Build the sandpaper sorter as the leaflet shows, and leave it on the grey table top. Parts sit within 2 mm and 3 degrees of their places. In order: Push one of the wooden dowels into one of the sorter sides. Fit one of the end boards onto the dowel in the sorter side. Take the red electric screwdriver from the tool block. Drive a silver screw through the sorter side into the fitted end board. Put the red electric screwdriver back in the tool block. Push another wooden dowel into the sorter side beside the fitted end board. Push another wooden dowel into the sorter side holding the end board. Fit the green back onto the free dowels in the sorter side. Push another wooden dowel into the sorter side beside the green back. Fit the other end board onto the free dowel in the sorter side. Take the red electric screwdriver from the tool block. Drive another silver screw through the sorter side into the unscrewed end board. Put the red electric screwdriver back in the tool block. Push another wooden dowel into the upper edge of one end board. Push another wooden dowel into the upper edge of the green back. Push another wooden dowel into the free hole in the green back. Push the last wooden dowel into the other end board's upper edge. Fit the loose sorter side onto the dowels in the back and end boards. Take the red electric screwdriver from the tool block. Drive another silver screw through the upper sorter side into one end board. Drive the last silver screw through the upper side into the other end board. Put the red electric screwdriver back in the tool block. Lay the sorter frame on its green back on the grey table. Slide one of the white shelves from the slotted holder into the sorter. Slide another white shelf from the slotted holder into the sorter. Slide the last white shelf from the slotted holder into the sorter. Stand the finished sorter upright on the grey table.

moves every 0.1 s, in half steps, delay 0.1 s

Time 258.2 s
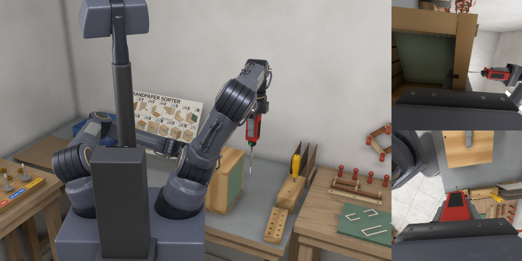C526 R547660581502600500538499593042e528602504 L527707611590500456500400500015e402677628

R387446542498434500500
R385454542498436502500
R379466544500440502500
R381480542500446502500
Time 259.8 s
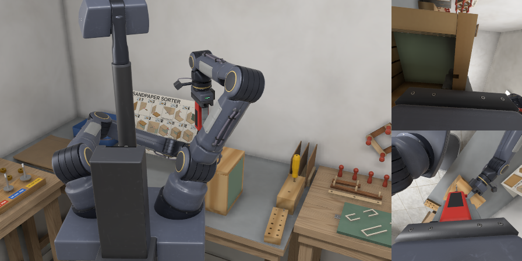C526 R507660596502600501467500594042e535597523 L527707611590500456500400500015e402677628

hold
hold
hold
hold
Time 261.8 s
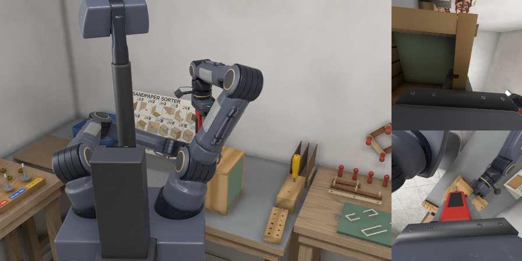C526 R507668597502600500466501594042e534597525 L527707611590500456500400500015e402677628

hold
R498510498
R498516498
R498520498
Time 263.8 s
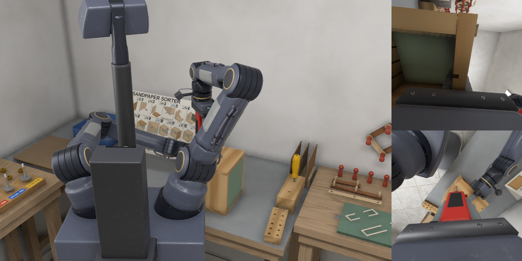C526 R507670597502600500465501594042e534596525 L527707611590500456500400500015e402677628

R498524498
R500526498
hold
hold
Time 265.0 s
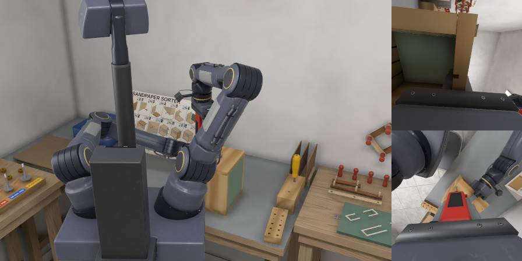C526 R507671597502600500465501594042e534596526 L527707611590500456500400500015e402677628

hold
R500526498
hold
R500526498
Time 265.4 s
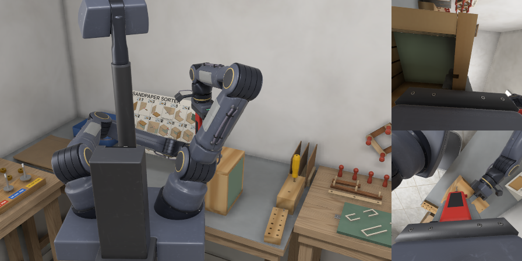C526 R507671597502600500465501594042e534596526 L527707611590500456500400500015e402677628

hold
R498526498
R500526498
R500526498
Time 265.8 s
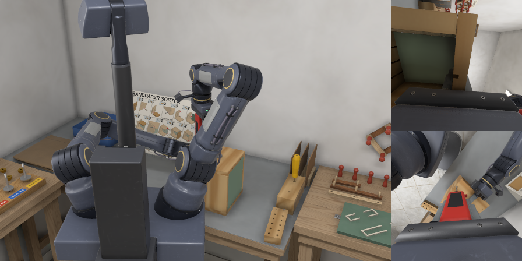C526 R507672597502600500465501594042e534596526 L527707611590500456500400500015e402677628

R500526498
hold
R500526498
R500526498
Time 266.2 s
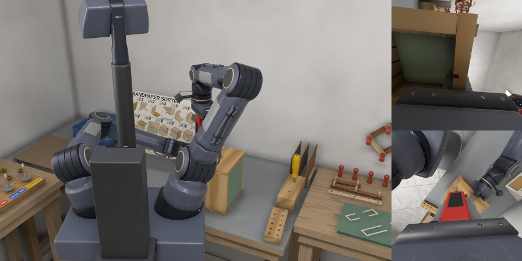C526 R507672597502600500465501593042e534596526 L527707611590500456500400500015e402677628

R500528498
hold
hold
hold
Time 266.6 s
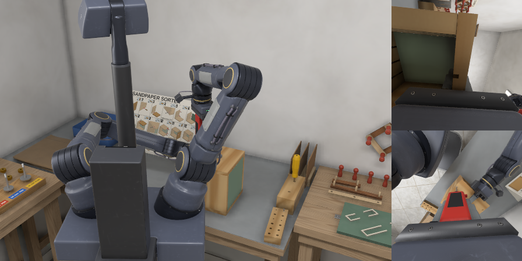C526 R507672597502600499464501593042e534596526 L527707611590500456500400500015e402677628

hold
R498502498
R498480500
R498452500
R506436497502504500500
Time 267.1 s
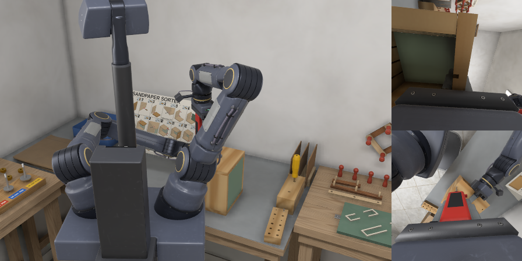C526 R507670597502600500466501594042e534597525 L527707611590500456500400500015e402677628

R537438487500508500500
R571452482500516500500
R594478478500522500500
R608502475500524500500
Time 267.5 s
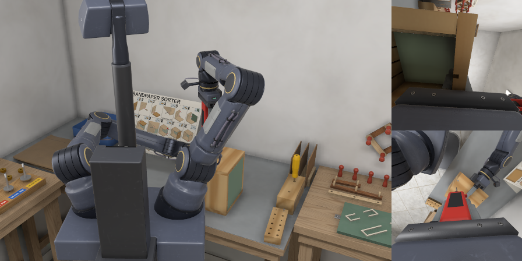C526 R521658594501600500477500597042e534599517 L527707611590500456500400500015e402677628

R612520472500528500500
R610528475500530498500
R610536475500532498500
R608542475500532498500
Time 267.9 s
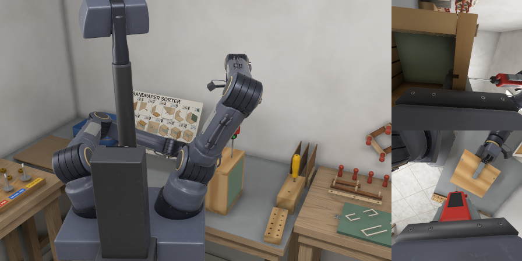C526 R542663590501600500495500600042e531599512 L527707611590500456500400500015e402677628

R604546475500532498500
R602552475500532498500
R600560477500530498500
R594564478500530498500
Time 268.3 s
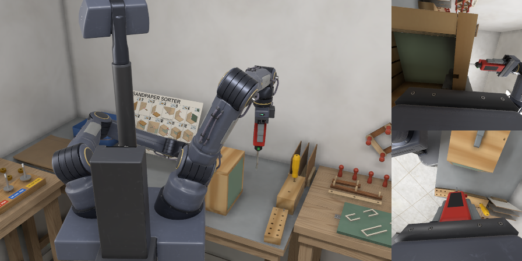C526 R565674585501600499519501598042e529596519 L527707611590500456500400500015e402677628

R586574479500528498500
R575580484500524498500
R557588485500522498500
R535582491500516498500
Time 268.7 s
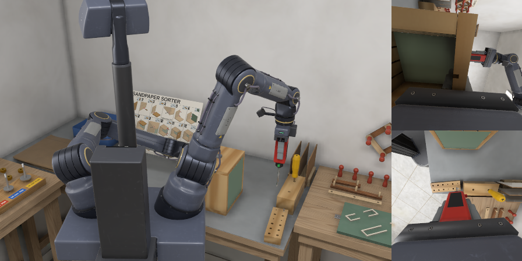C526 R583691581500600499537501593042e530593541 L527707611590500456500400500015e402677628

R517570492500510498500
R506550496
R498526498
R498506498
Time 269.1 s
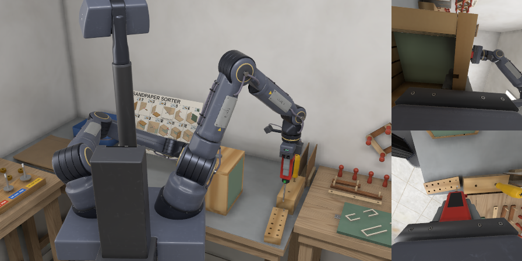C526 R586705580501600499543501590042e532595554 L527707611590500456500400500015e402677628

hold
R498496498
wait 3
R496496500
hold
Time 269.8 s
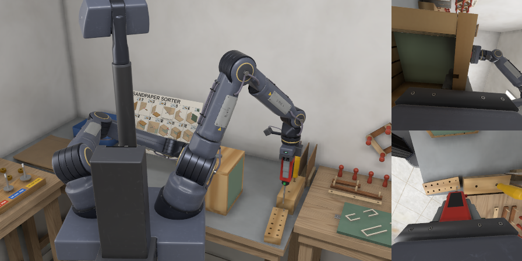C526 R586705580501600499543501590042e532595555 L527707611590500456500400500015e402677628

hold
hold
R502508496
R505520494502500500500
R505522494
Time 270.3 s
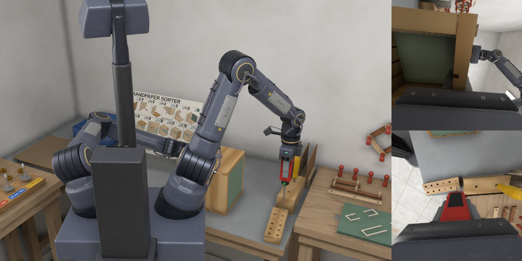C526 R587707580501600499543501590042e533596557 L527707611590500456500400500015e402677628

R504518496
R500514498
R500512498
R498512498
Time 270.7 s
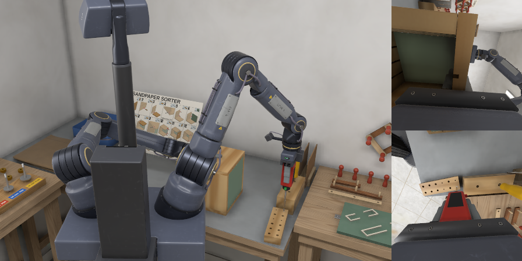C526 R588711580501600499543500590042e535597561 L527707611590500456500400500015e402677628

R498510498
R498510498
hold
hold
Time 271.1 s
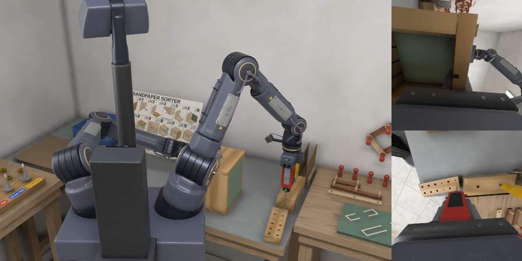C526 R588712580501600499543500590042e536598562 L527707611590500456500400500015e402677628

hold
hold
hold
hold
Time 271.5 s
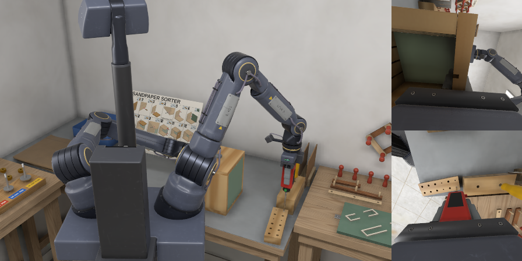C526 R588712580501600499543500590042e536598562 L527707611590500456500400500015e402677628

R496506498
R496492498
R496474498
R498454498
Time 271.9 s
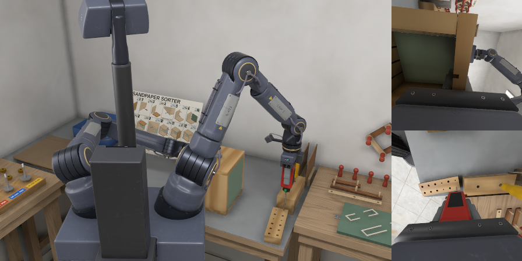C526 R588711580501600499543500590042e535597560 L527707611590500456500400500015e402677628

R496444498
R492448503
R489454507
R490472505
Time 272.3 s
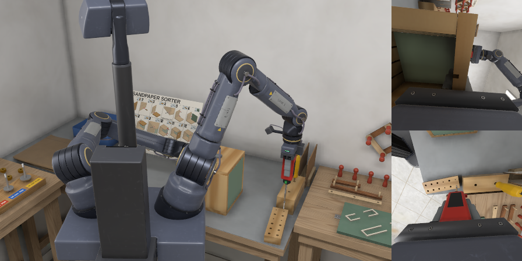C526 R587701580501600499543500590042e531594550 L527707611590500456500400500015e402677628

hold
hold
hold
R492462505
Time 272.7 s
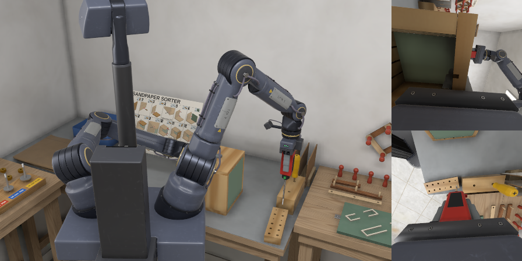C526 R586699581501600499543500590042e531594549 L527707611590500456500400500015e402677628

R485428511
R472406520
R459402532
R446404545
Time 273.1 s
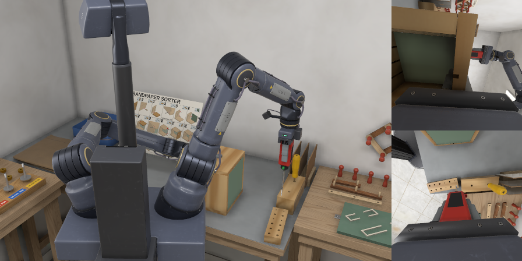C526 R581682586501600500543500590042e530593533 L527707611590500456500400500015e402677628

R438416551
R433424558500500500500
R429430562
R425436565500500500500
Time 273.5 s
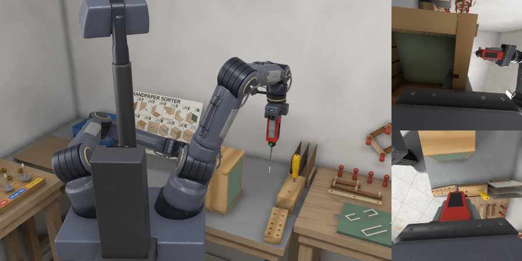C526 R567665598502600499543500590042e530594530 L527707611590500456500400500015e402677628

R421442567
R420448569
R420454569
R416460571
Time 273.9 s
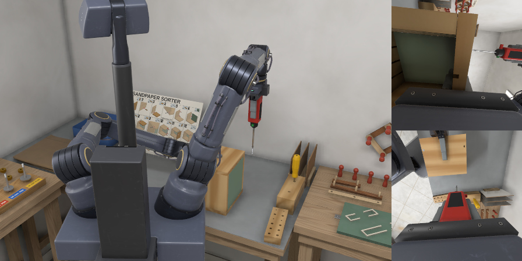C526 R553655611502600499543500590042e531594538 L527707611590500456500400500015e402677628

R416466571
R414476574500500500500
R414490574
R429516558
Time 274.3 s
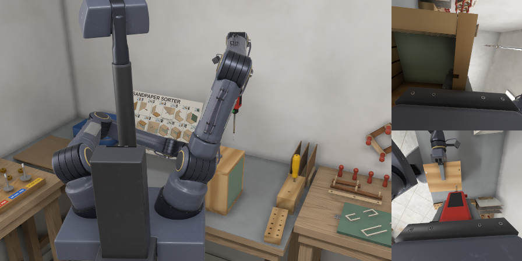C526 R535650628502600499543500590042e527593552 L527707611590500456500400500015e402677628

R451540538
R475546518
R492540503
R500522496
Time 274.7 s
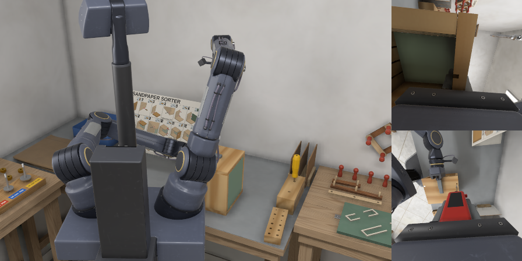C526 R526658635502600499543500590042e525593558 L527707611590500456500400500015e402677628

hold
R498496498
hold
R498498498
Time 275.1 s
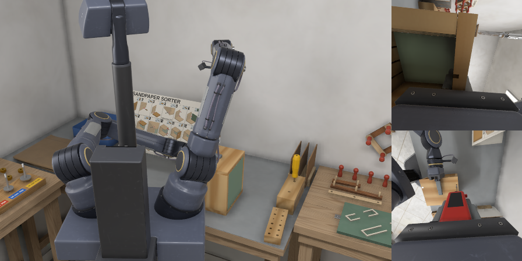C526 R526660635502600499543500590042e525593558 L527707611590500456500400500015e402677628

R498506496
R498516496
R500520496
R500518498
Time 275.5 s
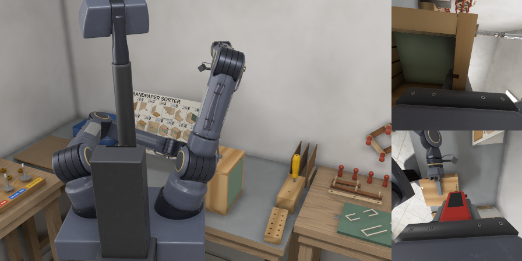C526 R526663635502600499543500590042e525593558 L527707611590500456500400500015e402677628

R498518496
R496518498
R498516498
R498510498
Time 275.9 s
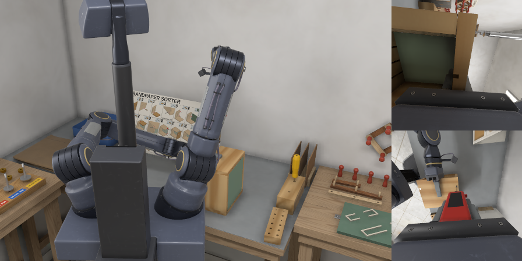C526 R526668635502600499543500590042e525593559 L527707611590500456500400500015e402677628

R498508496
R498514496
R498514496500500500500
hold
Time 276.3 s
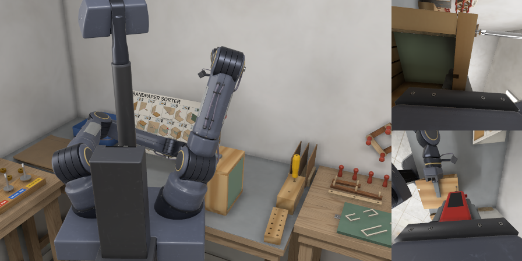C526 R526668635502600500543499590042e525593559 L527707611590500456500400500015e402677628

hold
hold
hold
hold
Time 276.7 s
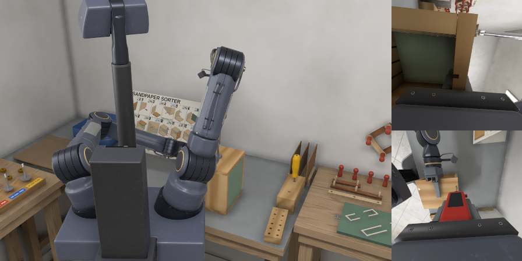C526 R526668635502600499543500590042e525593559 L527707611590500456500400500015e402677628

hold
R498516498
R498520498
R498524498
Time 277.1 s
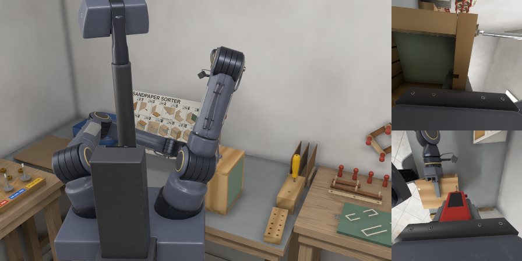C526 R526669635502600499543500590042e525593559 L527707611590500456500400500015e402677628

R500526498
R500528498
hold
R498528498
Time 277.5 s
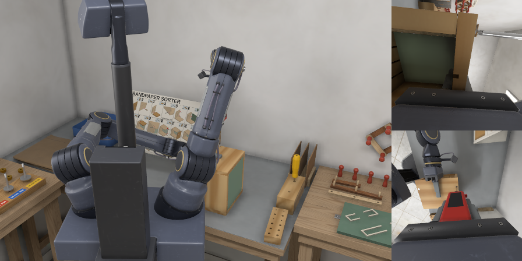C526 R527669635502600499543500590042e525593559 L527707611590500456500400500015e402677628

R498528498
hold
hold
hold
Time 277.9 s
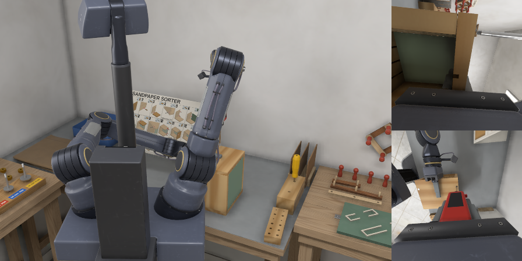C526 R526669635502600499542500591042e525594560 L527707611590500456500400500015e402677628

hold
hold
hold
hold
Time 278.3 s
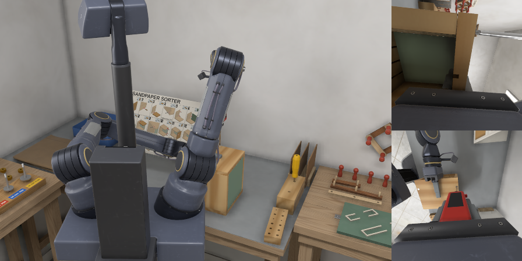C526 R526670635502600499542500591042e525594560 L527707611590500456500400500015e402677628

hold
R498524496
R500526496
hold
